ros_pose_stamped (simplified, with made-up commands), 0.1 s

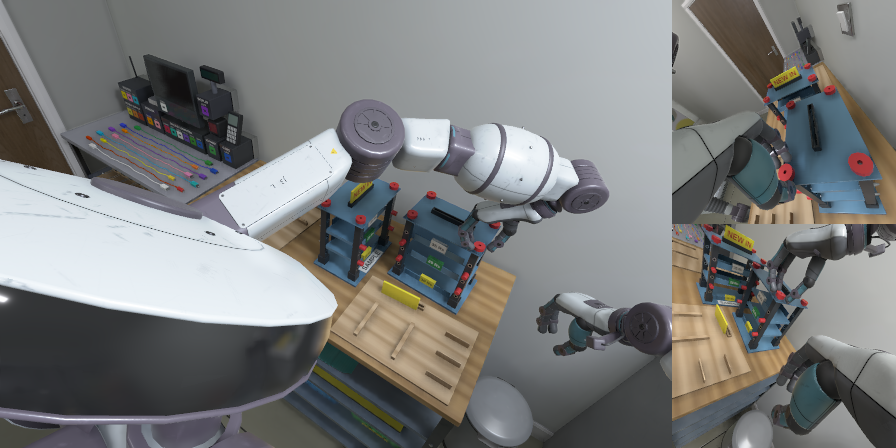R 732 -244 197, 1 0 -100, 67 74 1, 31, tips 22 32 153, 33 84 154, 9 83 154. L 791 -4 272, 0 1 -100, 50 -87 -1, 30, tips 21 -32 153, 34 -83 155, 9 -83 155. Base. Camera 68 -180 890, 54 51 -67, 72 -69 5
right_pose: {position: {x: 0.7318, y: -0.2439, z: 0.1969}, orientation: {x: 0.361, y: 0.932, z: 0.003, w: 0.002}}
right_gripper: {position: 0.0309}
right_thumb: {thumb_x: 0.0218, thumb_y: 0.0320, thumb_z: 0.1527}
right_index: {index_x: 0.0334, index_y: 0.0835, index_z: 0.1545}
right_middle: {middle_x: 0.0093, middle_y: 0.0831, middle_z: 0.1542}
left_pose: {position: {x: 0.7909, y: -0.0039, z: 0.2724}, orientation: {x: -0.966, y: -0.258, z: -0.001, w: 0.006}}
left_gripper: {position: 0.0301}
left_thumb: {thumb_x: 0.0213, thumb_y: -0.0322, thumb_z: 0.1532}
left_index: {index_x: 0.0338, index_y: -0.0829, index_z: 0.1547}
left_middle: {middle_x: 0.0087, middle_y: -0.0826, middle_z: 0.1549}
base: {forward: 0.0000, left: 0.0000, turn_left: 0.000}

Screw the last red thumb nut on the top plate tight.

right_pose: {position: {x: 0.7320, y: -0.2440, z: 0.1966}, orientation: {x: 0.362, y: 0.932, z: 0.003, w: 0.002}}
right_gripper: {position: 0.0307}
right_thumb: {thumb_x: 0.0217, thumb_y: 0.0322, thumb_z: 0.1526}
right_index: {index_x: 0.0334, index_y: 0.0834, index_z: 0.1545}
left_pose: {position: {x: 0.7922, y: -0.0038, z: 0.2696}, orientation: {x: -0.966, y: -0.258, z: -0.001, w: 0.006}}
left_gripper: {position: 0.0216}
left_thumb: {thumb_x: 0.0213, thumb_y: -0.0367, thumb_z: 0.1532}
left_index: {index_x: 0.0338, index_y: -0.0779, index_z: 0.1547}
left_middle: {middle_x: 0.0087, middle_y: -0.0766, middle_z: 0.1549}
base: {forward: 0.0000, left: 0.0001, turn_left: 0.000}
